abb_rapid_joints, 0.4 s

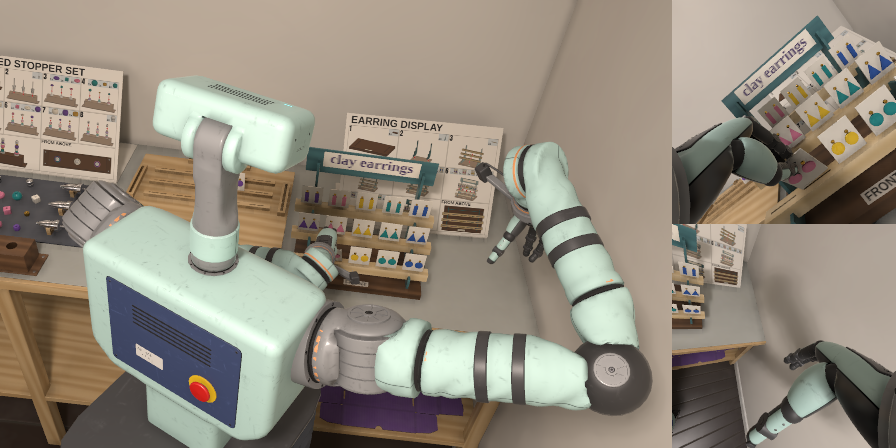R joints 77 102 -37 121 -125 128 -154, 358 -352 422, -23 13 -96, 84 -48 -27, 81, tips 13 -10 103, 18 89 104, 3 90 105. L joints 42 13 -61 102 18 -131 137, 484 28 122, 51 10 -86, -76 -42 -49, 0, tips 12 -34 104, 18 -43 105, 3 -44 104. Torso joints 288. Base. Camera -461 -389 1089, 69 30 -65, 49 -87 11
T_ROB_R: MoveAbsJ [76.6,102.4,-37.2,121.2,-125.2,127.9,-154.3], vmax, fine, tool0;
T_ROB_R: g_MoveTo 80.6;
T_ROB_R: Set_thumb [12.6,-10.4,103.3];
T_ROB_R: Set_index [17.8,89.0,104.3];
T_ROB_R: Set_middle [3.4,89.6,105.3];
T_ROB_L: MoveAbsJ [42.1,13.0,-60.5,102.2,17.9,-131.0,137.0], vmax, fine, tool0;
T_ROB_L: g_MoveTo 0.0;
T_ROB_L: Set_thumb [12.2,-33.7,104.0];
T_ROB_L: Set_index [17.6,-43.3,105.2];
T_ROB_L: Set_middle [3.0,-44.4,104.5];
Set_torso [288.4];
Set_base [0.0,0.0,0.0];

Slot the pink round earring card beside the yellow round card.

T_ROB_L: MoveAbsJ [42.5,13.9,-62.9,100.9,15.6,-129.1,138.0], vmax, fine, tool0;
T_ROB_L: Set_thumb [12.6,-42.8,101.0];
T_ROB_L: Set_index [17.0,-37.2,102.5];
T_ROB_L: Set_middle [3.3,-41.5,102.9];
Set_base [-0.1,0.1,0.0];
